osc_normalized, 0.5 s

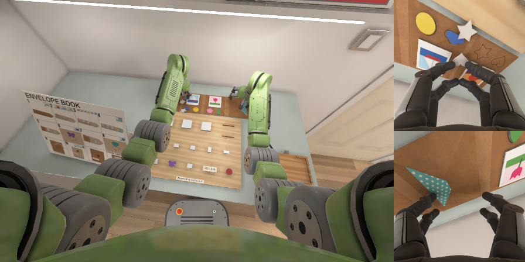R 678 -245 34, 45 2 -89, 40 89 22, 86, tips 19 -51 147, 18 51 146, -18 51 146, -18 -51 147. L 690 86 45, 23 4 -97, -28 96 -3, 17, tips 19 17 147, 18 -16 147, -18 -7 144, -18 7 144. Base. Head 0 60. Camera 100 0 691, 50 0 -87, 0 -100 0

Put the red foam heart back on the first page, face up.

[0.000, 0.000, 0.000, 0.000, 0.000, 0.000, -0.38, 0.001, 0.005, -0.004, 0.000, 0.000, 0.000, 0.000, 0.000, 0.000, 0.000, 0.000, 0.000, 0.077, 0.128, -0.007, 0.199, -0.029, 0.465, 0.97, 0.000, 0.000, 0.000, 0.000, 0.000, 0.000, 0.000, 0.000, 0.000, 0.000, 0.000, 0.000, 0.000, 0.000, 0.000, 0.000, 0.000]
